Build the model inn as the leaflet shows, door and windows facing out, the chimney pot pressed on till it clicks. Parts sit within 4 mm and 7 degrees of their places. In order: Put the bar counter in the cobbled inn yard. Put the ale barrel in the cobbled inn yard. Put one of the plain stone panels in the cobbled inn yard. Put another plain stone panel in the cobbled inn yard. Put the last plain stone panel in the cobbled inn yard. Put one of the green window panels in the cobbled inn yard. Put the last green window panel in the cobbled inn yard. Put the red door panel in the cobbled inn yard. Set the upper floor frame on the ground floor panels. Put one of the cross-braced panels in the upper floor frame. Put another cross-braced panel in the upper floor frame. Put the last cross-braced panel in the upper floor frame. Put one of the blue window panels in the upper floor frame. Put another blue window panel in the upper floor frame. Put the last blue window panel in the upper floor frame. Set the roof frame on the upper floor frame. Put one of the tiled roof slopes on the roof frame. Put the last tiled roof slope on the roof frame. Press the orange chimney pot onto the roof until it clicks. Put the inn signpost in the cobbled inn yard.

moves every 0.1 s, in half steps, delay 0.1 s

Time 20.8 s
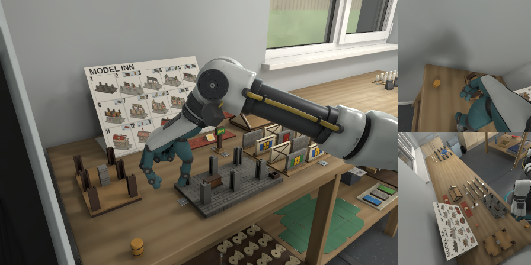C523 R482575359500600501401500490033t515523624i524571626m507571626r490540566l479539560e575539329

R458498441500446500500
R458502443500446502500
R462518447498450502500
R469544456498460500500
R480556469500474500500
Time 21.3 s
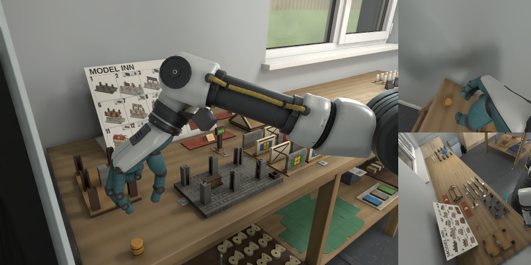C523 R472578347500600500412500452033t515523624i524571626m507571626r490540566l479539560e563532328

R491554483500486500500
R498538494
R502518498
hold
hold
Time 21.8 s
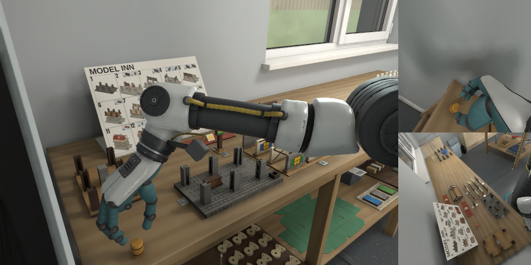C523 R470588344500600500417500444033t515523624i524571626m507571626r490540566l479539560e561531329

hold
R502516498
R502534498
R502544498
R502536498
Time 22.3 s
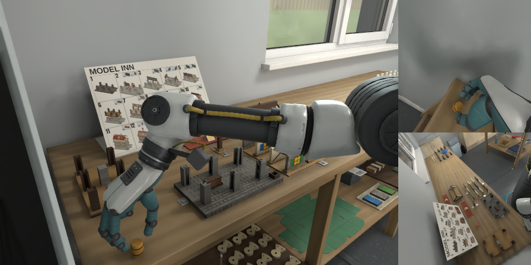C523 R471594344500600500417500444033t515523624i524571626m507571626r490540566l479539560e560530329

R502522498
hold
R500498498500502502500
hold
hold
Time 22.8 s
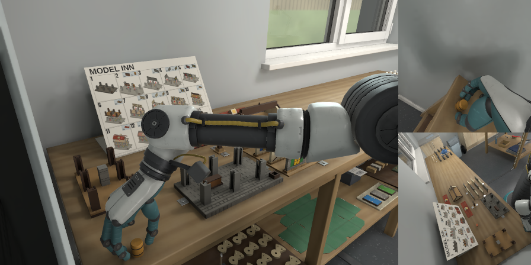C523 R471597344500600500417500445033t515523624i524571626m507571626r490540566l479539560e560530329

Rt500505500i500493500m499494500
hold
Rt500505500i500493500m500494500
Rt500504500i500493500m500494500
Rt500504500i500493500m500494500
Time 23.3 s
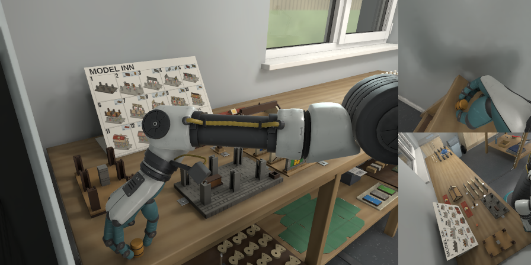C523 R471597344500600500417500445018t515529625i524561626m506563626r490540566l479539560e560530329

Rt500504500i500493499m500494499
Rt500499500i499498499m500494500
Rt501505499i499496499m500498499r500500499l500500499
Rt501511497i499494498m500498498r500500497l500500498
Rt501511497i499495498m500499498l500500497
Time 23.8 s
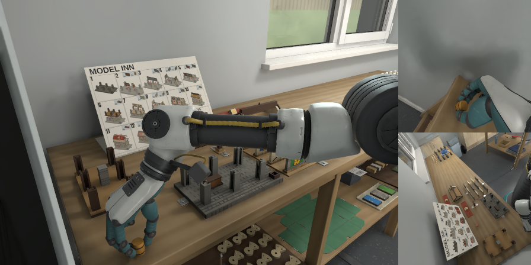C523 R471597344500600500417500445016t515528625i524559626m506560626r490540565l479539559e560530329

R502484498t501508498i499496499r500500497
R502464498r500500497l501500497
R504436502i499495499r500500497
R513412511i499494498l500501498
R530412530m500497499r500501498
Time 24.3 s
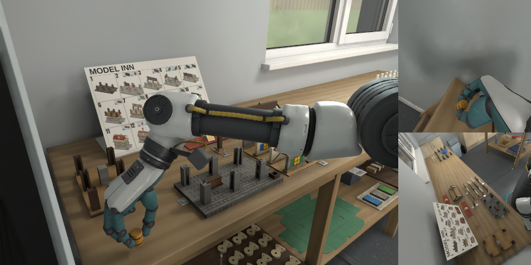C523 R471587345499600500417499445016t515529624i525559626m506560625r490540561l479539555e563532329

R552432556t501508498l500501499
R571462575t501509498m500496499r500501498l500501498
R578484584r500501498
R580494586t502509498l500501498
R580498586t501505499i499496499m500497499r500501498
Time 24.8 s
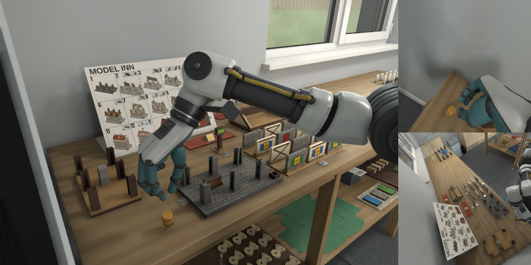C523 R489577365499600500417499445003t516537623i524554624m506557624r490541558l478541552e576537343

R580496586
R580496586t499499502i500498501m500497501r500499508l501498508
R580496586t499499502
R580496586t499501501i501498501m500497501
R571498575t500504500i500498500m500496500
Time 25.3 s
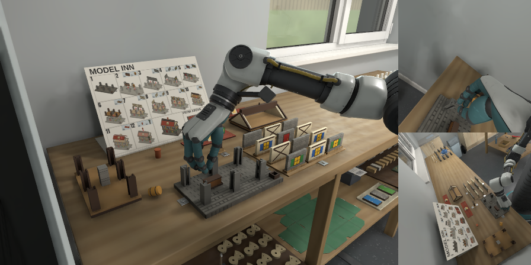C523 R509577387500600500417500445000t515538624i524551626m506553625r490540566l479539560e596533363

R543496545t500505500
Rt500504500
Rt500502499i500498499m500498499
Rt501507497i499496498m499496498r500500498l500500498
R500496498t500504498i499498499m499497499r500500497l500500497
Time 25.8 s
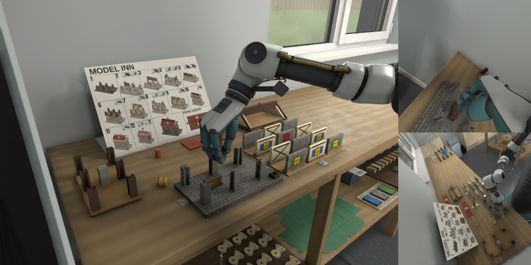C523 R512577390500600500417500445000t515541624i524550625m506550625r490540565l479539559e601530369

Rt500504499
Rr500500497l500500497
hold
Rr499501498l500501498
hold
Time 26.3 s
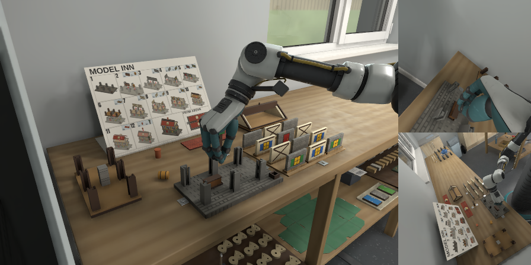C523 R512577391500600500417500445000t515541624i523550625m506550625r490541561l479540555e601530369

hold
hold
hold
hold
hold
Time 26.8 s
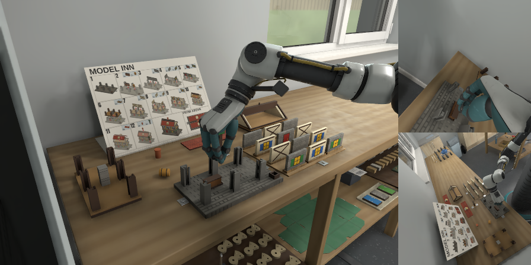C523 R512577391500600500417500445000t515541624i523550625m506550625r490541561l478540555e601530369

hold
R493494508504494504500
R486492521507488511500t501501499i500501500m501502499r500500501l500500501
R477490539513482517500t500492500i501510501m501511500r500500502l501499502
R473488548517476521500t500485500i502516500m500518500r500499505l501498503
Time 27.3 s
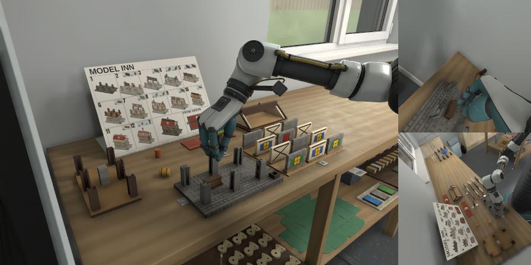C523 R509576396491599505422497437003t515538624i524555626m507556625r490541562l479540556e599529370

R468486554518474523500t500484501i500517500m500517501l501499503
R468486554516474523500l500500502
R475490542513478519500t500495500
R484492529509484515500i500502500l500500501
R493494514505492508500
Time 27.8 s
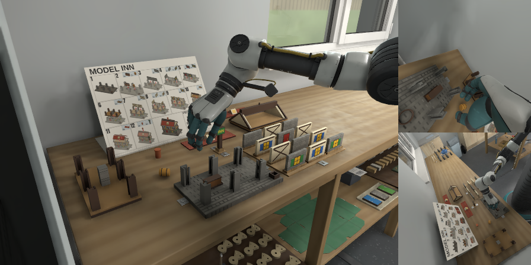C523 R502574407475596512435493424031t515524624i524570625m506570626r490540566l479539559e591524374

hold
R500494498502500500500
hold
hold
B503498505
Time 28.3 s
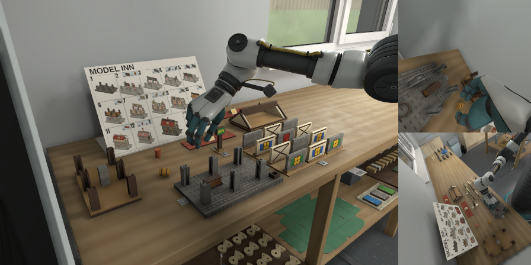C523 R501574408473595513436493423031t515524624i524570625m506570626r490540566l479539559e591524374

B512491519
B523482537
R494504506 B531476549
B533475551
B527480541
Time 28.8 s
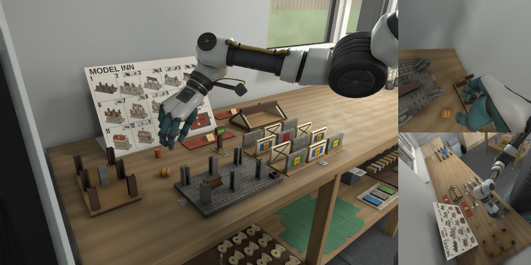C523 R476574406472596509447493416031t515524624i524570625m506570626r490540566l479539559e568523384

B515488524
hold
hold
hold
hold
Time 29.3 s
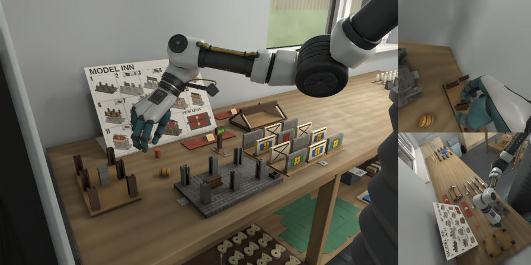C523 R470573403471595509450493413031t515524624i524570625m506570626r490540566l479539559e563524387

hold
hold
hold
hold
hold
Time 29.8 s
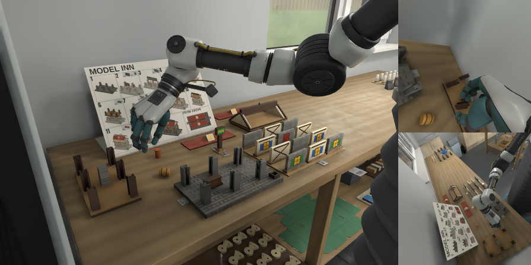C523 R468574404472596508450493414031t515524624i524570625m506570626r490540566l479539559e562524387

hold
hold
R506504502504494506500
R512512505507486513500
R521522510513474519500
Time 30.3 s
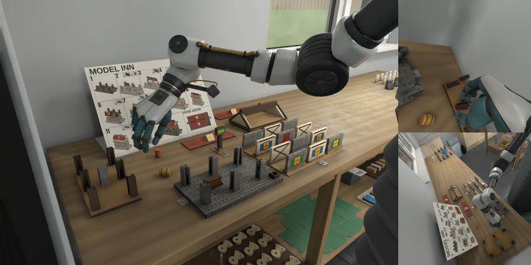C523 R469575405468594509454493411031t515524624i524570625m506570626r490540566l479539559e564524387

R529528512516466525500
R533532514518462529500
R533534516516462531500
R529532516514466531500
R523532514510470527500
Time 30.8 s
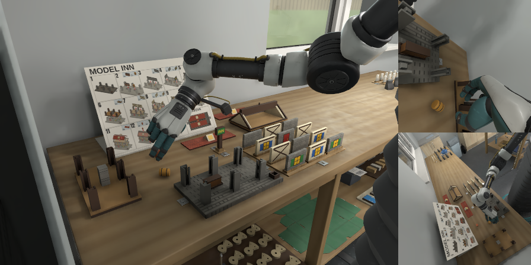C523 R475584409441581507486498401031t515524624i524570625m506570626r490540566l479539559e570523391

R517534509507478519500
R510532503503488510500
R504520498502496504500
hold
hold
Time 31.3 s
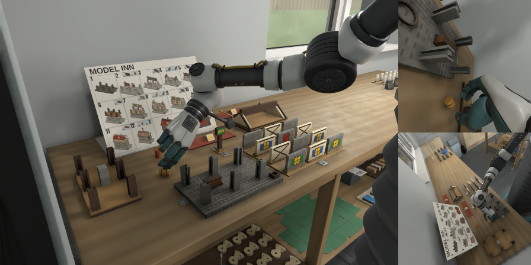C523 R477590410436576504494500400031t515524624i524570625m506570626r490540566l479539559e568523390

hold
R500512500502496500500
R498528500502494500500
R498536496
R498530496
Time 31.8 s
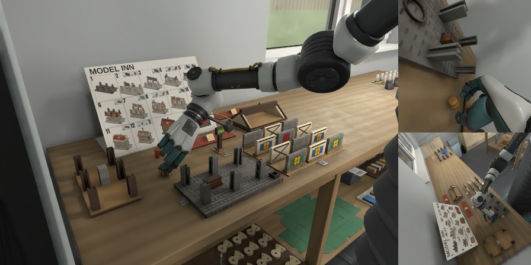C523 R476596411435576503496500400031t515524624i524570625m506570626r490540566l479539559e562522388

R500518496500500498500
hold
hold
hold
hold
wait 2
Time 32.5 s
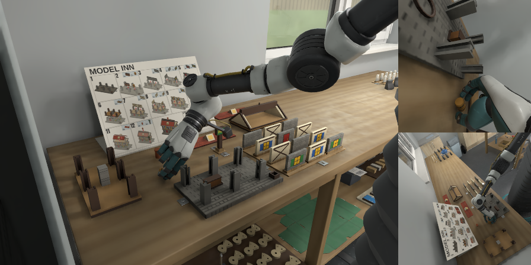C523 R476598410436577503496500400031t515524624i524570625m506570626r490540566l479539559e558522387

R504494496
hold
hold
hold
Rt500505500i500495500m500494500
hold
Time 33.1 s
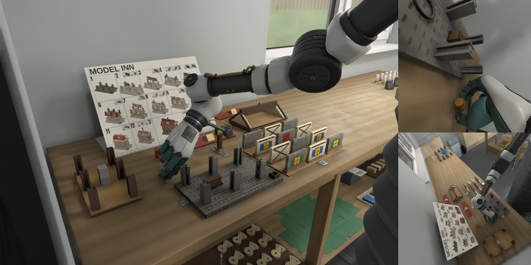C523 R477597410436577503496500400029t515525624i524569625m506569626r490540566l479539559e559522387

Rt500505500i500495500m500494500
Rt500504500i500495500m500494499
Rt500504500i500495500m500494500
Ri500495500m500494500
Rt500501500i500499500m500499500
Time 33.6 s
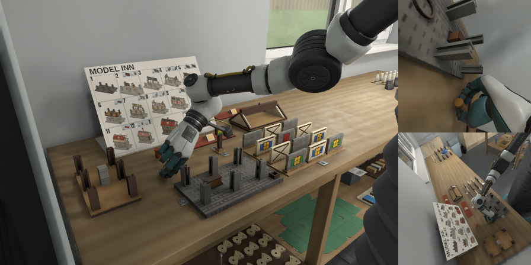C523 R477597410436577503496500400017t515529625i524563626m506560626r490540566l479539559e559522387

Rt501506498i499498499m500499498l500500499
Rt501511497i499496498m500497498r500500497l501500497
hold
R500492498i499494499m499496499r500500497
R502474498m499495498r500500497l501500497
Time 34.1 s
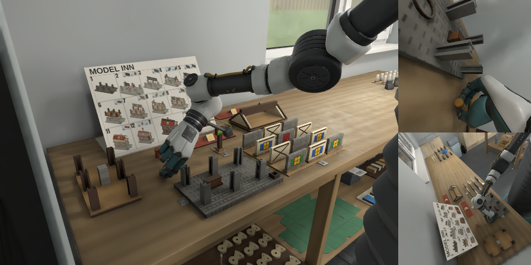C523 R476597410436577503496500400015t515531624i524563626m506560625r490540563l479539556e559522387

R502454498500502500500
R502450494496506496500i499494498m500496498r500500497
R499460492493514489500t501507498i500495498m500498499r500501497l500500498
R495476492487526481500m500499500
R493488489484536473500t499497502i501499501m500499502r500500506l500500506
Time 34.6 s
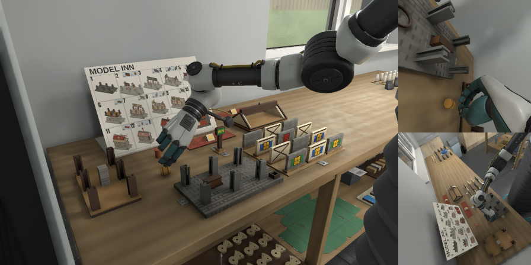C523 R476589410444583506484495401000t516540622i523556624m506555623r490541559l479539553e567523390

R489494487482542469500
R489494489480544469500t499498502i500499501m501498501r500500506
R491494489480546469500t500502501i500497500m500496500
R491494491482542471500t500504500i500496500m500496500
R494496494489526481500t500504500i500496500
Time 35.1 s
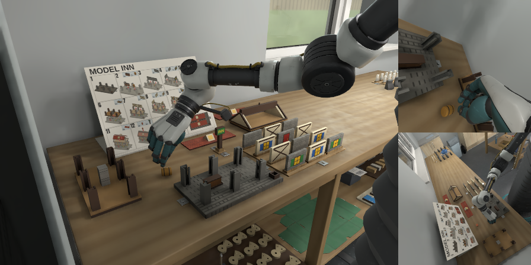C523 R475589408468595507451490414000t515539624i524553625m506552625r490540566l479539560e565525387

Rt500504500i500497500
Rt500503499i499499500m500498499l500500499
Rt501508497i499497499m500495498r500500497l500500498
R502496498500500500500i499499499m500496498r500500498
Rt500495501i501511502m499492492r500500498l500500498
Rt499475504i499530504m498487476l500500499
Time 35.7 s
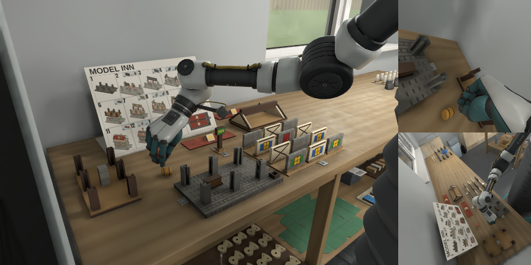C523 R475589408472596507446490416000t516541624i524554625m506549624r490540564l479539558e564525386

Rt498460503i496541502m498489461r500500501l500500501
Rt500459499i493539497m500500460r500500502
Rt501468496i494526495m502505477
Rt501481496i495513496r500500502l500500501
Rm501502497
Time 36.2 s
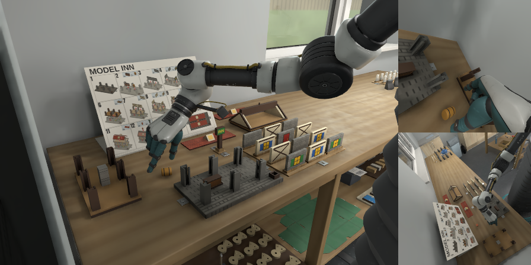C523 R475589408472596507447490416063t515493625i517601626m506542578r490540565l478539559e564525386

Rm500502497
hold
R504490500502504500500t500515501i500489501
R508480507502512502500t500517501
R515466515504524502500t500515501i500486501
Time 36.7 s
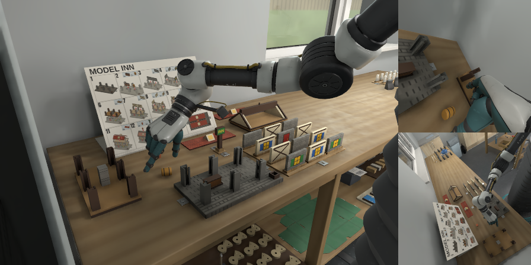C523 R475588408472596508445491417060t515496624i515598625m506544574r490540566l478539559e567525387

R520450525506538502500t500512500i500487500
R526440530508546505500t500514500i500487500
R528434532508550505500t500513500i500488500
R528434532508550505500t500511500i500488500
R524434532506550504500t500501500i500496500
